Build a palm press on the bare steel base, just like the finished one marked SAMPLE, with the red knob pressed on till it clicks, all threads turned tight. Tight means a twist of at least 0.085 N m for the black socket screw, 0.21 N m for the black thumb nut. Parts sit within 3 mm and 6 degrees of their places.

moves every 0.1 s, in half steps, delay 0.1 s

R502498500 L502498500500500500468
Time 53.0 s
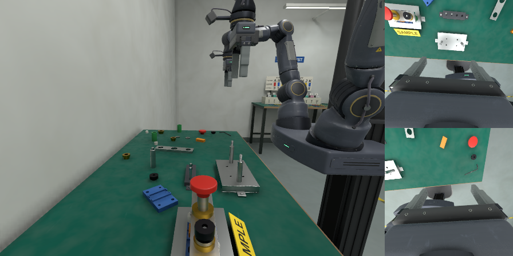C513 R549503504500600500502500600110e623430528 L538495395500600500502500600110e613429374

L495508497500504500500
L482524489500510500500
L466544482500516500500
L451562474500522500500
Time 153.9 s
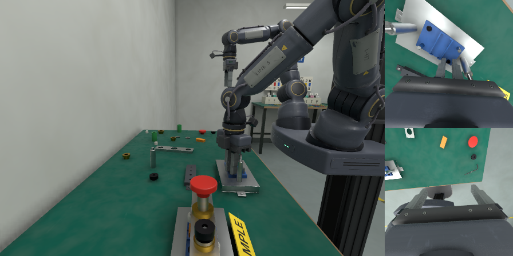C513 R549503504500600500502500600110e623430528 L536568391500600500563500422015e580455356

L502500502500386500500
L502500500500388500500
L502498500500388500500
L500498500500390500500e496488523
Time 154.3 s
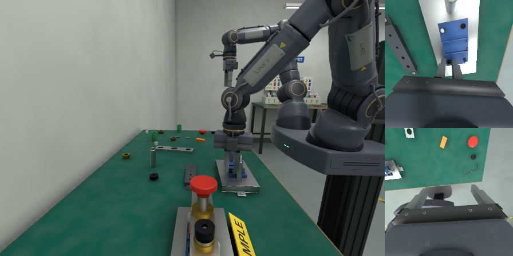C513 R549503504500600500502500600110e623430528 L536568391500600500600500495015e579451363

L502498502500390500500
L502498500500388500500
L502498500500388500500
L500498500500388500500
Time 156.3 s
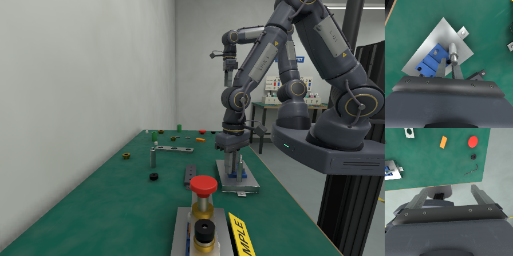C513 R549503504500600500503500600110e623429528 L536569391500600500431501428015e576443399

L502498500500418500500
L502498500500464502500
hold
L502500500500500500500
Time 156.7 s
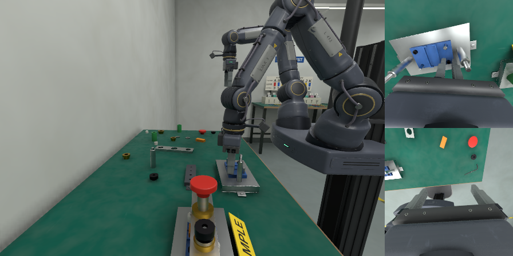C513 R549503504500600500502500600110e623429528 L536568391500600500472500404015e575444407

hold
L502498500500500500485
hold
hold
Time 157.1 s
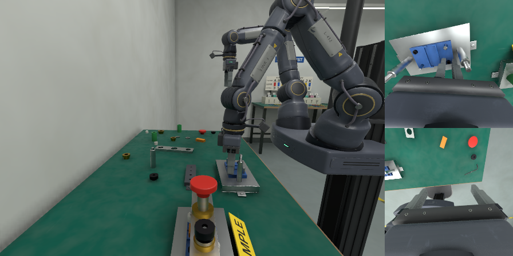C513 R549503504500600500503500600110e623429528 L536568391500600500472500404015e575444407

hold
hold
hold
L500500498500502500500
L500500498500530500500
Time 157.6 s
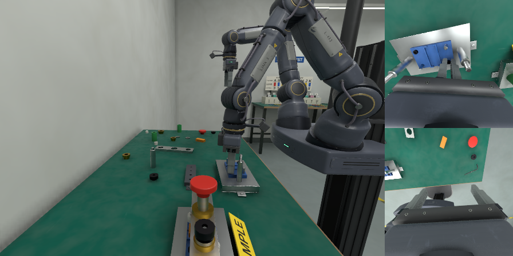C513 R549503504500600500503500600110e623429528 L536568391500600500472500404009e576444407

L500500498500572500500e502496463
L502500498500600500500
L502500498500610502500
L502500498500612502500
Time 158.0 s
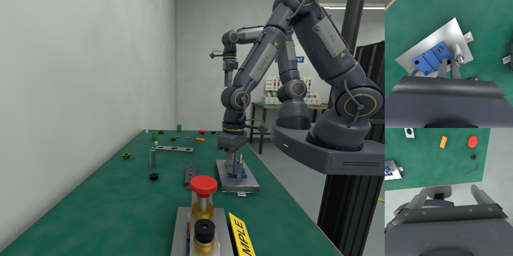C513 R549503504500600500503500600110e623430528 L536568391500600500434500425009e576443401

L502500498500612500500
L502500500500610500500
L502500500500614500500
L502500500500612500500
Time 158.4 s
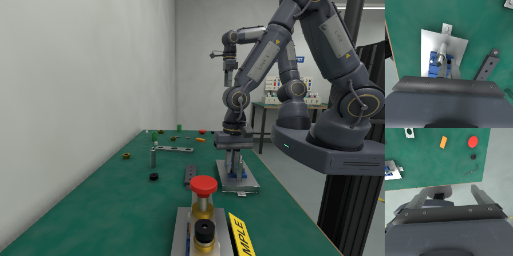C513 R549503504500600500503500600110e623430528 L536568391500600500400500498009e577443392

L502500498500612500500
L502500498500610500500
L502500498500610500500
L502500498500610500500
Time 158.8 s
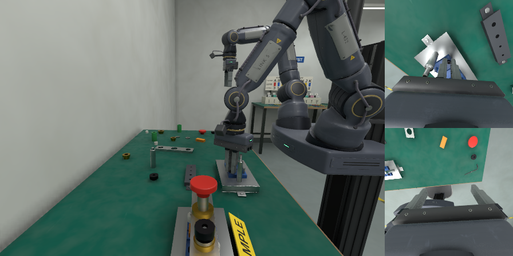C513 R549503504500600500503500600110e623430528 L536568391500600500431500572009e578444384

L502500498500612500500
L502500498500610500500e503514457
L502500498500612500500
L502500498500610500500
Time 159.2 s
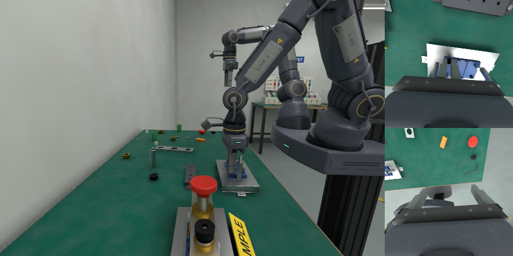C513 R549503504500600500503500600110e623430528 L536568391500600500515500599009e579446373

L502500498500612500500
L502500498500608500500
L502500498500610500500
L502500498498612500500
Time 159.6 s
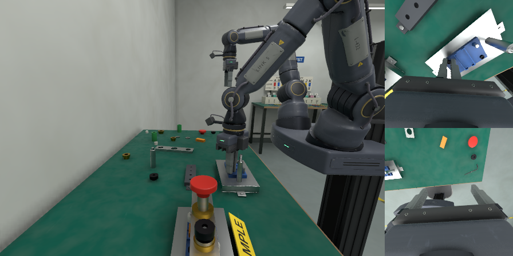C513 R549503504500600500503500600110e623430528 L536568391500600500576500565009e579448368

L502500498498610500500
L502500498500612500500
L500500498500614500500
L500500498500610500500
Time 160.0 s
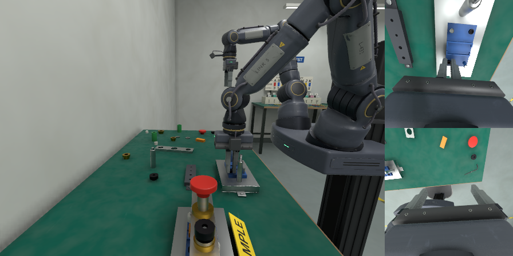C513 R549503504500600500503500600110e623430528 L536568391500600500597500477009e579453360

L500500498500610502500
L500500498500612502500
L500500498500610502500
L500500498500582500500
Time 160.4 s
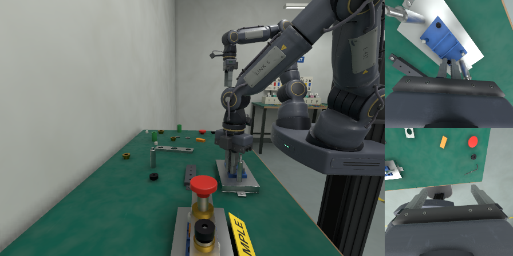C513 R549503504500600500502500600110e623430528 L536568391500600500558500419009e580455356

L500500498500540500500e500512486
hold
hold
L502498500500500500500
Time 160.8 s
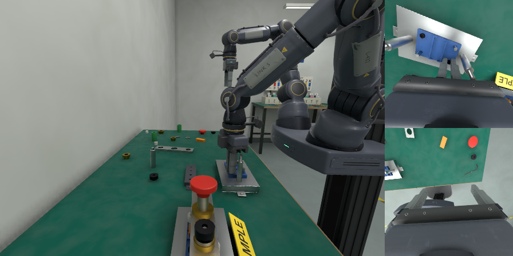C513 R549503504500600500503500600110e623430528 L536568391500600500524500403009e580458353

hold
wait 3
L502498500500500500500
hold
hold
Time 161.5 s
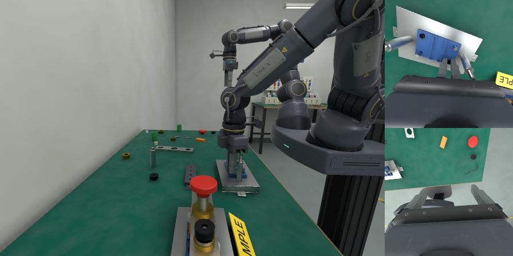C513 R549503504500600500502500600110e623430528 L536568391500600501523500403009e580458352

hold
L502498500500498500510
L502498500500498500506
hold
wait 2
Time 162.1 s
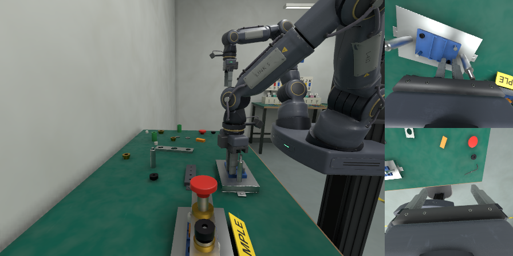C513 R549503504500600500502500600110e623430528 L536568391500600501523500403015e580458353

hold
L502500502498486500500
L500500500498446500500
L500500500500410502500
L500498500500392502500
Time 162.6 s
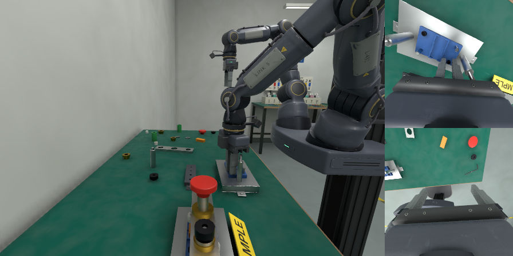C513 R549503504500600500502500600110e623430528 L536569391500600500539500408015e580457354

L502498500500390500500
L502498500500390500500
L502500500500388500500
L502498502500388500500
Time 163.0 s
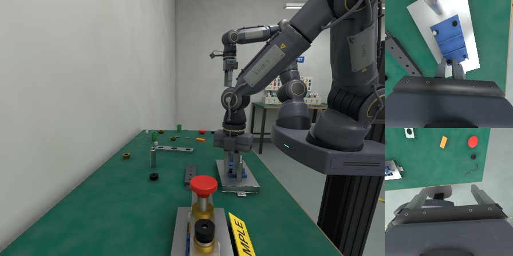C513 R549503504500600500503500600110e623430528 L536569391500600500593500464015e580453360

L502498502500388500500
L502498500500388500500
L502498500500388500500
L502498500500388500500e496490525
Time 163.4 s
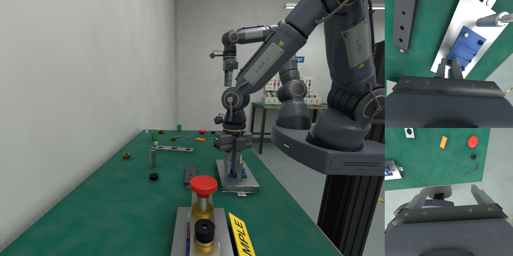C513 R549503504500600500503500600110e623430528 L536569391500600500590500544015e579449366

L502500500500392500500
L502500500500388500500
L502498502500388500500
L502498502500390500500
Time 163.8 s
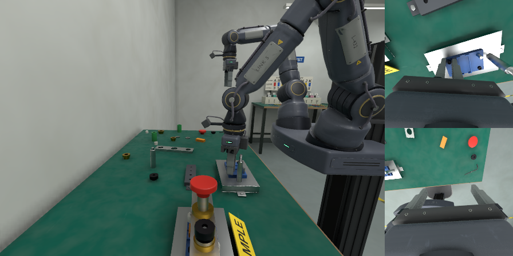C513 R549503504500600500503500600110e623430528 L536569391500600500518500598015e578446375

L502500500502390500500
L502500500500390500500
L502498500500388500500
L500498502500388500500
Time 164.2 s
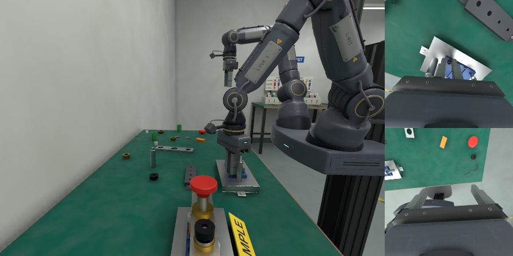C513 R549503504500600500502500600110e623430528 L536569391500600500440500580015e577444383

L502498500500390500500
L502498500500388500500
L502498500500390500500
L502500500500388500500
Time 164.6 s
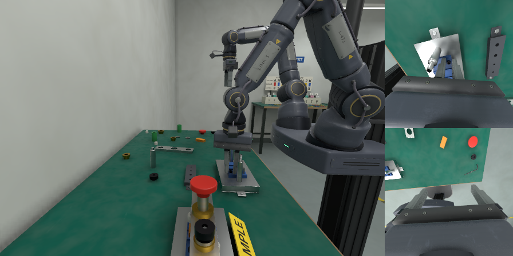C513 R549503504500600500502500600110e623430528 L536569391500600500402500522015e577443389

L500500500500390500500
L502500500498388500500e495502541
L502498500498388500500
L502498500500390500500
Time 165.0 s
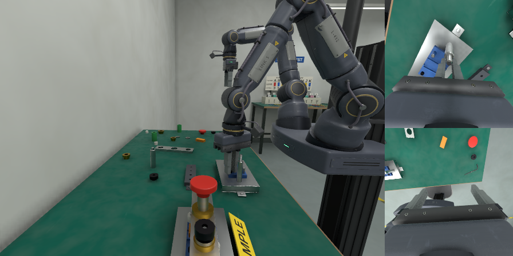C513 R549503504500600500503500600110e623430528 L536569391500600500418500442015e576443398

L502498500500400502500
L502500500500440500500
L502500500500480500500
hold
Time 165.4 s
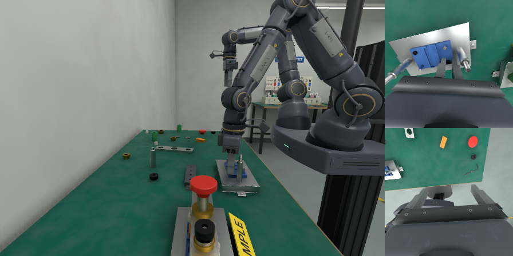C513 R549503504500600500503500600110e623430528 L536569391500600500472500404015e575444406

L502498500
L502498500500502500485
hold
hold
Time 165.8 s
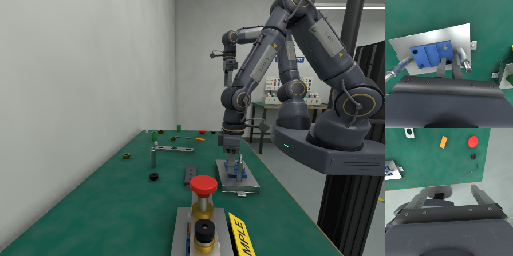C513 R549503504500600500503500600110e623430528 L536569391500600500473500404014e575444406

hold
L502500498500510500500
L502500498500548500500
L502500498500588500500
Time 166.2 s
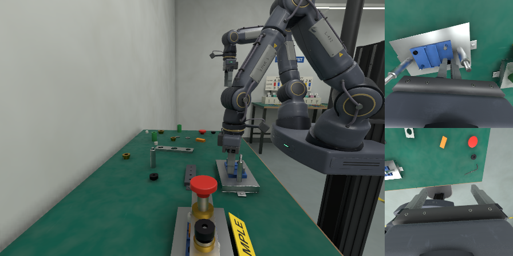C513 R549503504500600500503500600110e623430528 L536569391500600500459500409009e575444404

L502500498500604500500
L502500498500610500500
L502500498500610500500
L502500498500608502500
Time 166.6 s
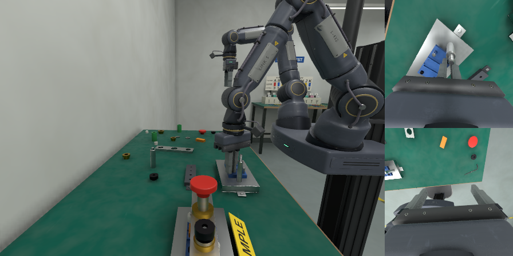C513 R549503504500600500503500600110e623430528 L536569391500600500410500456009e576443398

L502500498500608500500
L502500498500608500500
L502500498500606500500
L502500498500608500500e503508451
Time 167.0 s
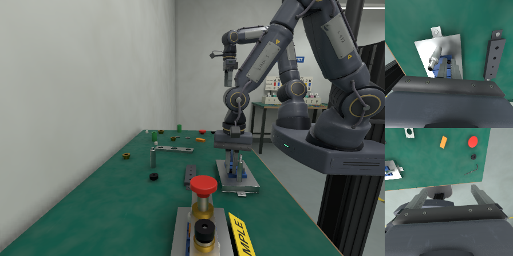C513 R549503504500600500503500600110e623430528 L536569391500600500409500542009e577443387

L502500498500610500500
L500500498500606500500
L500500498500606500500
L500498498500608500500
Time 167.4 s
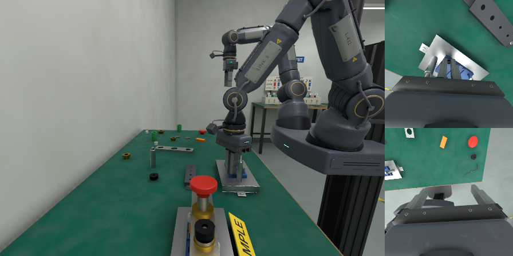C513 R549503504500600500502500600110e623430528 L536569391500600500459500591009e578445380

L500498498500608500500
L500498498500608500500
L500498498500608502500
L500498498500608502500
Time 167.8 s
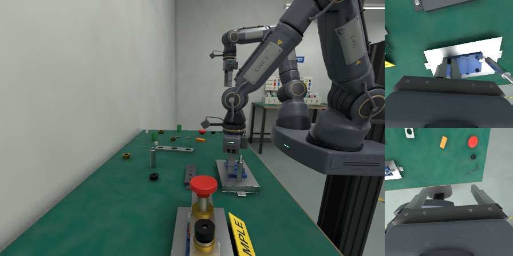C513 R549503504500600500502500600110e623430528 L536569391500600500545500589009e578447371

L500498500500610500500
L502498500500608500500
L502498498500608500500
L502500498500608502500
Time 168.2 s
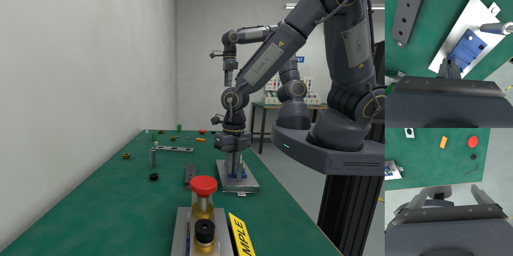C513 R549503504500600500502500600110e623430528 L536569391500600500592500539009e579449366

L500500500500610502500
L500500500500610500500
L500500500498610500500
L502500500500600502500
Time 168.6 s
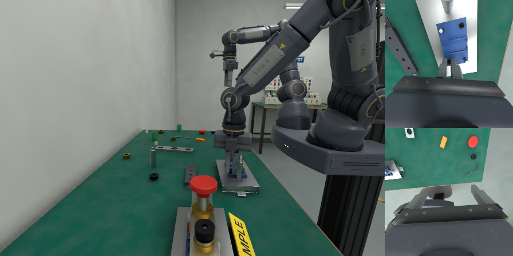C513 R549503504500600500502500600110e623430528 L536569391501600500592499461009e579453360

L502500502500562502500
L502500502500522500500
hold
hold
